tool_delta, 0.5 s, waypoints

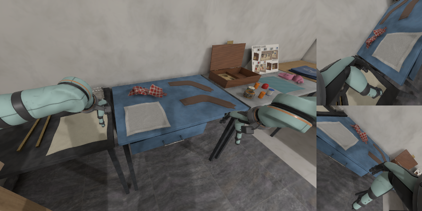R 274 345 295, 0 100 0, -10 0 100, 81, tips 13 -10 103, 18 89 104, 3 90 105. L -209 348 356, 0 100 0, 7 0 -100, 57, tips 13 -4 105, 17 -73 106, 4 -75 105. Base. Head -6 26. Camera 1302, 1 62 79, 100 -2 0

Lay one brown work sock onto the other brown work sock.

R500500500 L498480524500500503484t500491500i500507499m500509500
